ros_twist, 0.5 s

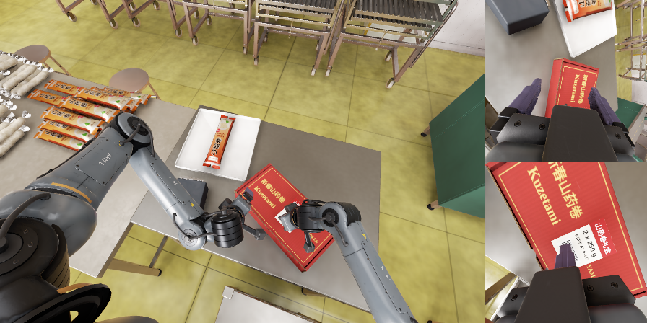R 477 82 894, 11 28 -95, 93 -36 0, 0. L 379 223 979, 50 32 -80, 86 -10 50, 94. Base. Head 43 60. Camera 209 46 1669, 37 35 -86, 68 -73 0

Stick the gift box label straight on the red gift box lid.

right_twist: {linear: {x: -0.009, y: 0.001, z: -0.020}, angular: {x: 0.00, y: 0.00, z: 0.00}}
right_gripper: {position: 0.000}
left_twist: {linear: {x: 0.000, y: 0.000, z: 0.000}, angular: {x: 0.00, y: 0.00, z: 0.00}}
left_gripper: {position: 0.094}
cmd_vel: {linear: {x: 0.000, y: 0.000}, angular: {z: 0.000}}
head: {pan: 0.00, tilt: 0.00}
